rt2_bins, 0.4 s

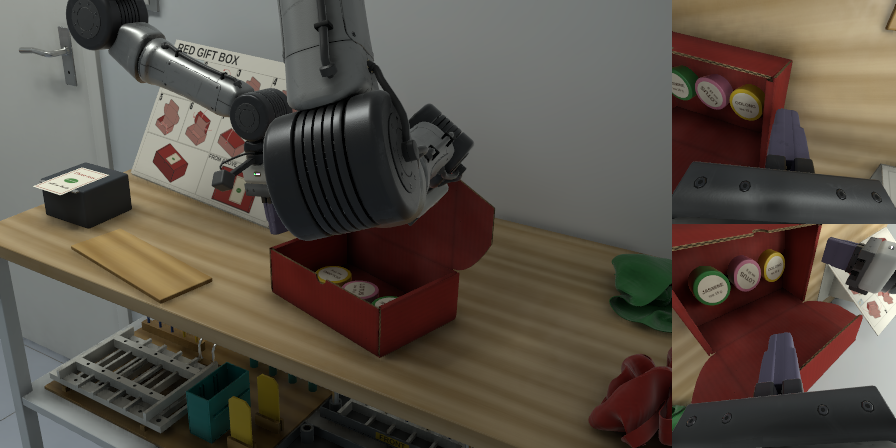R 193 -96 1047, -3 72 -70, -52 58 62, 0. L 93 91 948, 10 -25 -96, -36 89 -27, 0. Base. Camera -170 -1025 1472, 27 87 -42, 95 -30 0

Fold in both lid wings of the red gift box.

0 143 67 130 104 144 140 255 136 181 163 109 122 106 255 128 128 128
